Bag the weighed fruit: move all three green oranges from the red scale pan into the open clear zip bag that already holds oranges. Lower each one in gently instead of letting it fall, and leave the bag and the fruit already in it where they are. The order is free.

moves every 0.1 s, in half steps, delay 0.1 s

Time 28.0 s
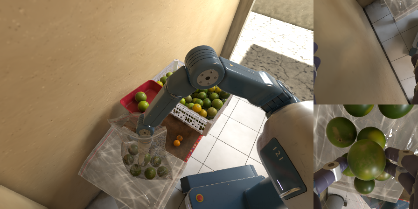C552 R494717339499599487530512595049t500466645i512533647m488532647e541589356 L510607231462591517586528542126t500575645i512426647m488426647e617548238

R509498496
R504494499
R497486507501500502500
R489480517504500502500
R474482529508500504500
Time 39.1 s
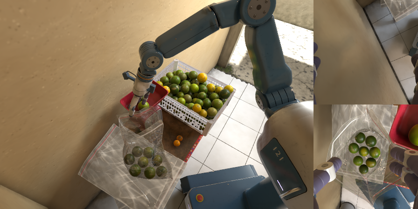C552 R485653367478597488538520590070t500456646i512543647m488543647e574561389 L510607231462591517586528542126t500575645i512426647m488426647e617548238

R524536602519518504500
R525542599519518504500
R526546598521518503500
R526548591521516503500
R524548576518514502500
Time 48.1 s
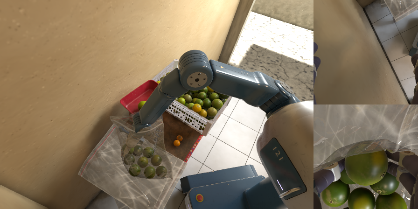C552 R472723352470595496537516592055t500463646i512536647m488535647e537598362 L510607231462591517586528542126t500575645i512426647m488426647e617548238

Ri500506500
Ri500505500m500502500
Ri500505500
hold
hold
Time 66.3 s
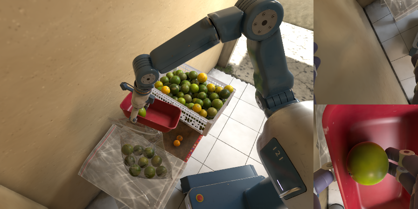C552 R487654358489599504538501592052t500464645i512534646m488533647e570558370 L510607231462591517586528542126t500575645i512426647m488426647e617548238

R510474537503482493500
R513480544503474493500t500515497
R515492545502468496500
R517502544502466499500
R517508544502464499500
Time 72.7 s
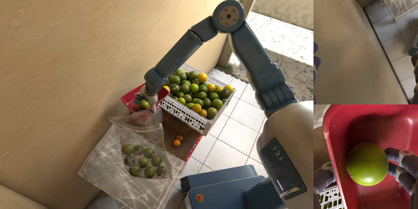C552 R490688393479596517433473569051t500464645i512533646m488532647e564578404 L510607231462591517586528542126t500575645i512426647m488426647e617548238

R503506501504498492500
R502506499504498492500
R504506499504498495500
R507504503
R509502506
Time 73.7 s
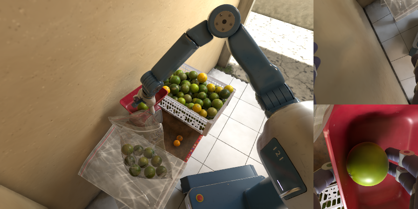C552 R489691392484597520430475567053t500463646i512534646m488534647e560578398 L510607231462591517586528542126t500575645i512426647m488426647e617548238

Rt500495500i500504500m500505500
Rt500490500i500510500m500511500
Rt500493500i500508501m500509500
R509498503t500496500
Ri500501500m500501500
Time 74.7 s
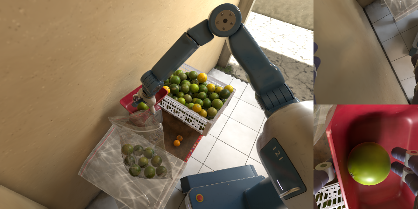C552 R490689391484597520430475567072t500455646i512543646m488544647e560577398 L510607231462591517586528542126t500575645i512426647m488426647e617548238

R517440493497506499500
R514454500494516502500
R510474508492528503500
R508488512489534502500
R506490513488536503500
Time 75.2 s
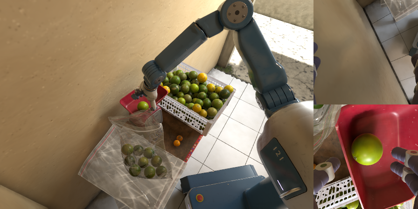C552 R491678390485597517442477578072t500455646i512544646m488544647e567572400 L510607231462591517586528542126t500575645i512426647m488426647e617548238

R508490512488534503500
R508490512488534503500
R508490512488534503500
R509492513488536503500
R509492513488536503500
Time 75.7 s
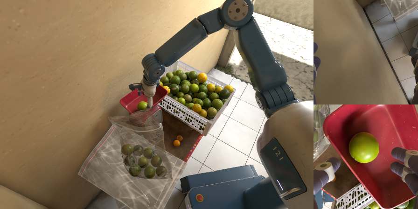C552 R491676392486598510470486595072t500455646i512544646m488544647e570574406 L510607231462591517586528542126t500575645i512426647m488426647e617548238

R509490513488534503500
R509492511489534502500
R511496509489534502500
R512498507488534503500
R512502504488536503500
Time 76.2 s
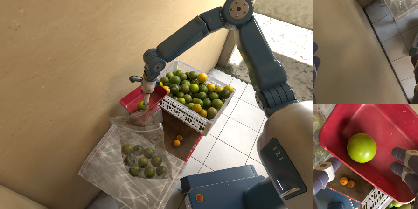C552 R491675394484599503503497600072t500455646i512544646m488544647e573577411 L510607231462591517586528542126t500575645i512426647m488426647e617548238

R513504506488534503500
R513502506488534503500
R515502504488534503500
R515504504488534503500
R515504504487536502500
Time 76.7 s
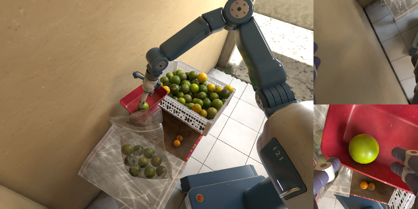C552 R492676393480598497534510593072t500455646i512544646m488544647e576581417 L510607231462591517586528542126t500575645i512426647m488426647e617548238

R515502504488534501500
R515502504489532502500
R515502504491530504500
R515502504492524503500
R516500506496514501500
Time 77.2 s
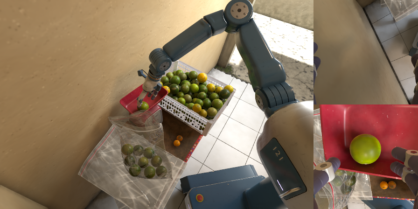C552 R492677393476597494560520577072t500455646i512544646m488544647e580586423 L510607231462591517586528542126t500575645i512426647m488426647e617548238

R515500504497506499500
hold
hold
hold
R511510505t500501500
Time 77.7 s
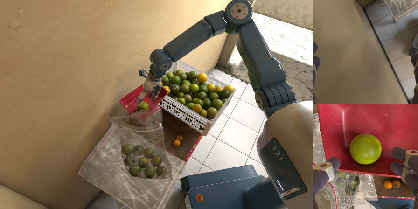C552 R492677393475597493563522574072t500455646i512544646m488544647e580587424 L510607231462591517586528542126t500575645i512426647m488426647e617548238

R506524501
R503534501
R501538502
R501536502
R504532502t500505500i500495500m500495500
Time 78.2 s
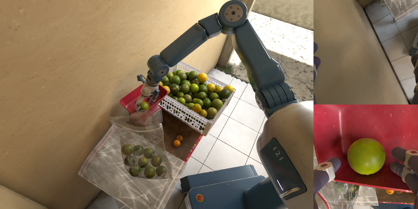C552 R490686392476597493563521574071t500455646i512544646m488544647e575586421 L510607231462591517586528542126t500575645i512426647m488426647e617548238

R509518503
R512506504t500505500i500495500m500495500
Rt500505500i500495500m500495500
Rt500505500i500495500m500495500
Rt500505500i500495500m500495500
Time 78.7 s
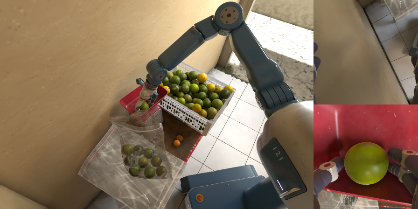C552 R489689392475597493563522575058t500462646i512537646m488537647e571587418 L510607231462591517586528542126t500575645i512426647m488426647e617548238

R512498504499502498500t500505500i500495500m500495500
Rt500501500i500499500m500495500
Rm500499500
Rt500505499i500497500m500497499
R513496506500500500500t500510498i500493499m500494499
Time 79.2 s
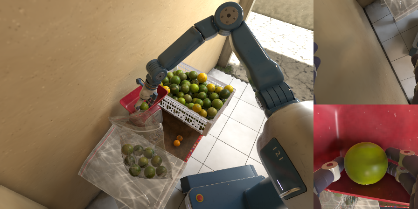C552 R489690392476597493564522574053t500464646i512535647m488533647e571586418 L510607231462591517586528542126t500575645i512426647m488426647e617548238

Rt500513497i500491498m500492498
hold
Ri500490499m500490499
R515484504m500491499
R517464503i500491499
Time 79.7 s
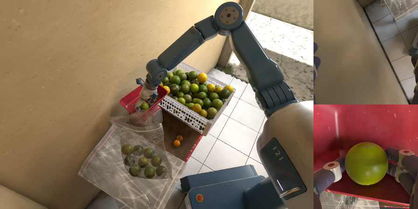C552 R489689392475597493564522574049t500467645i512533646m488532647e571587418 L510607231462591517586528542126t500575645i512426647m488426647e617548238

R518440498502498499500
R518418491503496498500
R514404474504492495500
R508402454507486493500
R501410437511482491500
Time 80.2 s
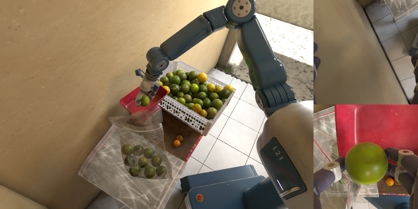C552 R490670387477597494560519578048t500467645i512533647m488532647e576578415 L510607231462591517586528542126t500575645i512426647m488426647e616548238

R495420424511480491500
R495444412511478491500
R496468407511478491500
R497486423509480492500
R498496446506486494500
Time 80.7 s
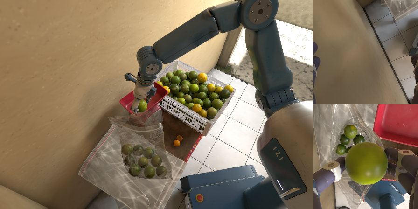C552 R488655365487599502545504589048t500467645i512533647m488532647e572560382 L510607231462591517586528542126t500575645i512426647m488426647e617548238

R501500473
R504500495500498500500
R505498504
hold
R504498502
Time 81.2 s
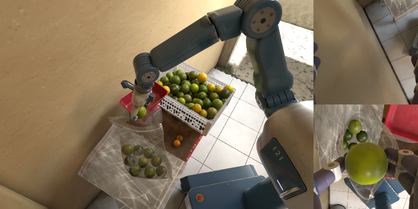C552 R487655360488599504541501591048t500467645i512533647m488532647e570559372 L510607231462591517586528542126t500575645i512426647m488426647e617548238

R503510505499500498500
R503526508
R504548509498498497500
R504568509498498497500
R503580505497500495500
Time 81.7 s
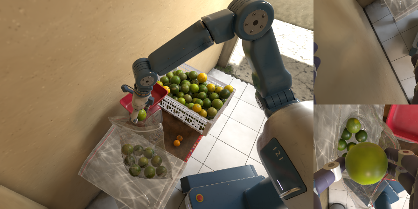C552 R487663361491600502540502592048t500467645i512533647m488532647e566561373 L510607231462591517586528542126t500575645i512426647m488426647e617548238

R504582499495500496500
R506582494493502497500
R507582488493502497500
R508580483492500496500
R508580480491498497500
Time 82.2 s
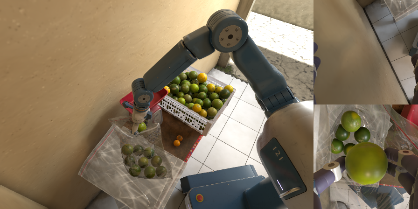C552 R487686359495600497541505591048t500467645i512533647m488532647e555571373 L510607231462591517586528542126t500575645i512426647m488426647e617548238

R509576477492494498500
R510574475493490497500
R510570472496484498500
R509566470497478499500
R508558476497480499500
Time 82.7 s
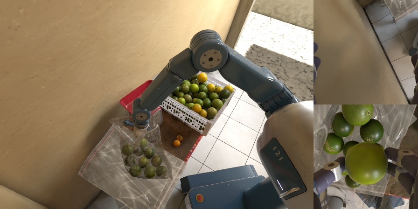C552 R489707351499600491531509595048t500467645i512533647m488532647e544583367 L510607231462591517586528542126t500575645i512426647m488426647e617548238

R507552481497482499500
R505542489498488501500
R505530497
R506514501
R504502502
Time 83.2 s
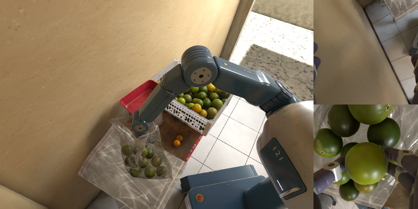C552 R489720347501599489520510597048t500467645i512533647m488532647e539593361 L510607231462591517586528542126t500575645i512426647m488426647e617548238

hold
hold
hold
R504500499
R504502499t500509499i500493499m500493499
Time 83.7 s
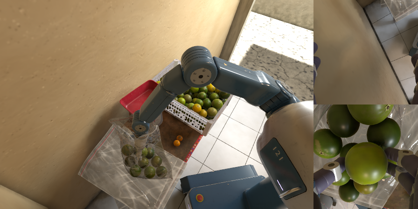C552 R489720347500599489520511597048t500467645i512533647m488532647e539594361 L510607231462591517586528542126t500575645i512426647m488426647e617548238

R506502501t500507499i500494499m500494499
R504502502t500506499i500495499m500495499
R504500502t500505499i500496499m500496499
Rt500504500i500497500m500497500
Rt500501500i500499500m500499500
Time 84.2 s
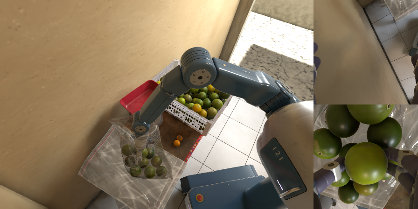C552 R490721347500599489520511597050t500466645i512533647m488532647e538594361 L510607231462591517586528542126t500575645i512426647m488426647e617548238

Rt500499500i500501500m500501500
Rt500497500i500503500m500503500
Rt500496500i500505500m500505500
Rt500493500i500507500m500508500
Rt500495500i500505500m500506500
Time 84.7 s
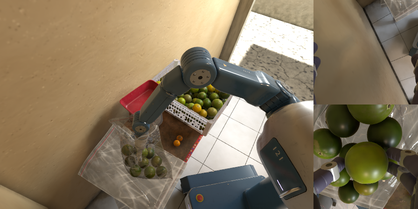C552 R490721347500599489520511597057t500462646i512537647m488536647e538594361 L510607231462591517586528542126t500575645i512426647m488426647e617548238

Ri500502500
Rm500501500
hold
hold
R504482502
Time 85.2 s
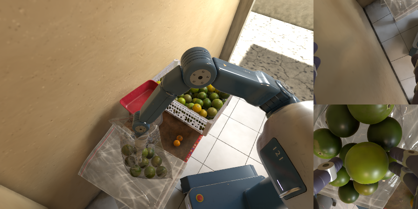C552 R490721347500599489520511597065t500458646i512541647m488541647e538594361 L510607231462591517586528542126t500575645i512426647m488426647e617548238

R503464505500502500500
R502444513500506500500
R500428522501512502500
R497418528504520502500
R496410534506524501500
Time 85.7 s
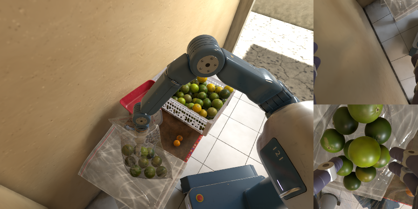C552 R489708350499599489527511596065t500458646i512541647m488541647e542586365 L510607231462591517586528542126t500575645i512426647m488426647e617548238

R494404535508518502500
R496400534511512505500
R497398528511508505500
R498394523509504503500
R501394516508502502500
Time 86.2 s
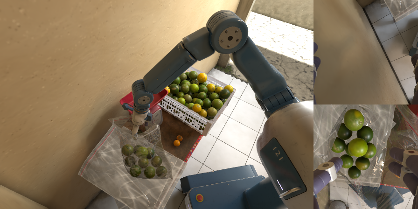C552 R487682358494600497539505592065t500458646i512541647m488541647e555571372 L510607231462591517586528542126t500575645i512426647m488426647e616548238

R504392509507502503500
R506392506506500506500
R511392502507498507500t500494500i500506500m500506500
R516398499507498510500t500491500i500509500m500509500
R517408496505498511500
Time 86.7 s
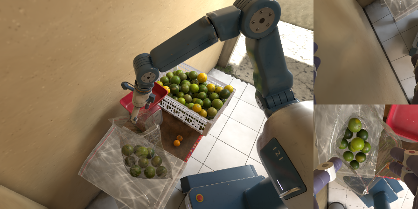C552 R488653359489599503538501592071t500455646i512543647m488543647e569559372 L510607231462591517586528542126t500575645i512426647m488426647e617548238

R515428497504498509500
R513454498503500505500
R507478500502500503500
hold
hold
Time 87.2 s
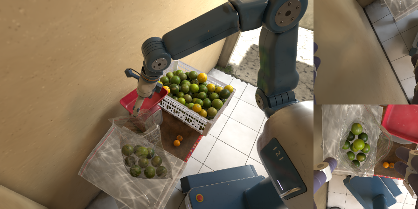C552 R490639358482598506537501593083t500449646i512549647m488549647e580553371 L510607231462591517586528542126t500575645i512426647m488426647e616548238

hold
hold
hold
hold
hold
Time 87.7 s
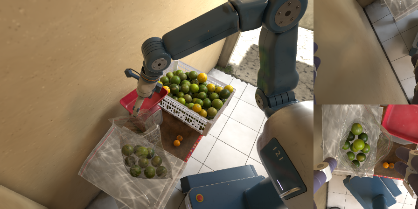C552 R490639358482598506537501593083t500449646i512549647m488549647e580553371 L510607231462591517586528542126t500575645i512426647m488426647e617548238

hold
hold
hold
hold
hold
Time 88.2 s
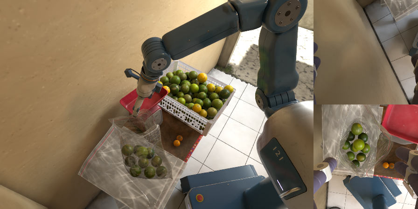C552 R490639358482598506537501593083t500449646i512549647m488549647e580553371 L510607231462591517586528542126t500575645i512426647m488426647e617548238

done
